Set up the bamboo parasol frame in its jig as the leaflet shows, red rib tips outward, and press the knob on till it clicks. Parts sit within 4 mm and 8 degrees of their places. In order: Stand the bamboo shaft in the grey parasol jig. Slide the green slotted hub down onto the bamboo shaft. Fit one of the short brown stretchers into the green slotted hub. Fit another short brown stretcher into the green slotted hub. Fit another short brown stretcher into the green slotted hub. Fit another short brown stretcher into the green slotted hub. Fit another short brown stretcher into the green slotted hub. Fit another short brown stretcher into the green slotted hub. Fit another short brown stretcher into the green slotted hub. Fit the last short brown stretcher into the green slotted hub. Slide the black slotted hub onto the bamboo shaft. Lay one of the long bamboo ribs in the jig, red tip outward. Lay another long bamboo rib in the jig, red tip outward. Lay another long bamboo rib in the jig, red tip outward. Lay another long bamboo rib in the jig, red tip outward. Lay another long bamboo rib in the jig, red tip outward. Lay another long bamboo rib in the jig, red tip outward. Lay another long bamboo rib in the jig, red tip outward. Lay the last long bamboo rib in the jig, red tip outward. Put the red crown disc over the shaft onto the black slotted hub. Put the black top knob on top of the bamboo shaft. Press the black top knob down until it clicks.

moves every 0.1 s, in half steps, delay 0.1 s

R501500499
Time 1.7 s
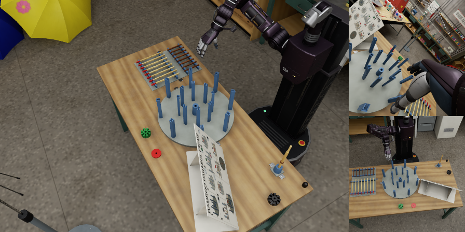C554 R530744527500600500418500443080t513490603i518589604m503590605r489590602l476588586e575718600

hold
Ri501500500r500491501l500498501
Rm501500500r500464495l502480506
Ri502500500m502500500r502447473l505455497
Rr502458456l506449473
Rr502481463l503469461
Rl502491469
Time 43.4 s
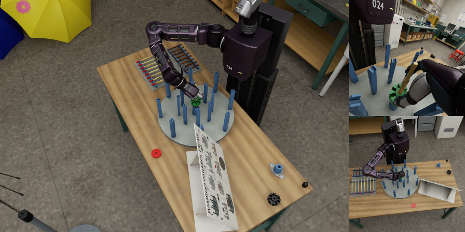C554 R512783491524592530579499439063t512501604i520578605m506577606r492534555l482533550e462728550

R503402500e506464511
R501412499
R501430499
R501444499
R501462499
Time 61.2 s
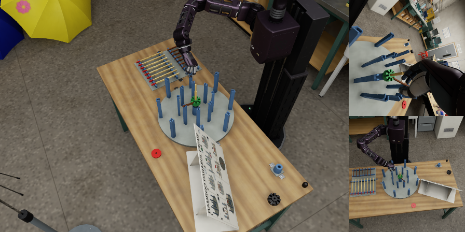C554 R503766512475593475571500429015t513525605i520553606m505553606r492534555l482533550e520716598

R507538609497512503500
R508538607497512506500
R508540607497512506500
R507544606497510506500
R505548602496510504500e563530578
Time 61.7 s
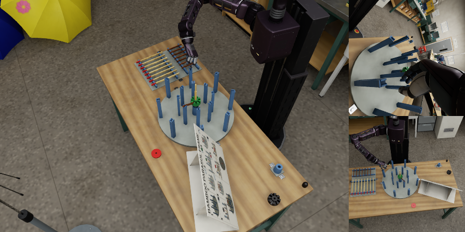C554 R504776539468591474563500423015t513525605i520553606m505553606r492534555l482533550e531722624

R507560598497510503500
R507566592499510504500
R507572589499510504500
R505574588497510506500
R504576586497510506500
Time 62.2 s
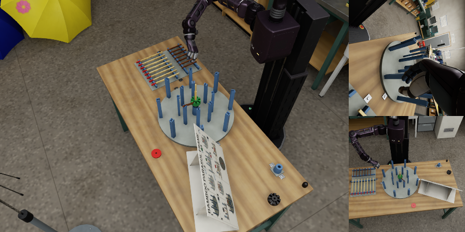C554 R506791564462589474556500417015t513525605i520553606m505553606r492534555l482533550e546730641

R504574583499508504500
R504568575499508504500
R504560566499508504500
R503550551
R503544537500504503500
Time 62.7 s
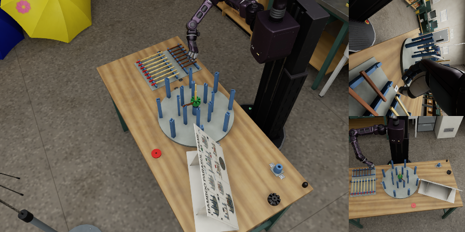C554 R506808583457587475550500413015t513525605i520553606m505553606r492534555l482533550e557735647

R501532518
R501522507
hold
R501504499
hold
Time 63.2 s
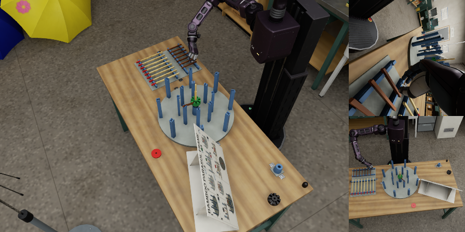C554 R506815589456586476548500413015t513525605i520553606m505553606r492534555l482533550e557737647

hold
hold
R499514499
R497530500
R497538500
R497534500
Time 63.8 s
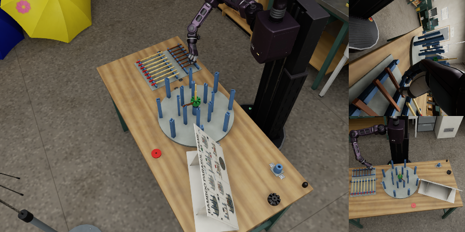C554 R506820589456586476549500413015t513525605i520553606m505553606r492534555l482533550e556738646

R499524499500502500500
R500514497
R500506500
R501502499
hold
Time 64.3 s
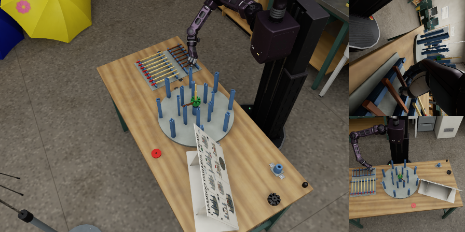C554 R506824589456586476548500412015t513525605i520553606m505553606r492534555l482533550e553741645

Rt500506500i500494500m500494500
hold
Rt500506500i500494500m500494500
Rt500506499i500494499m500494499
Rt500502499m500496499
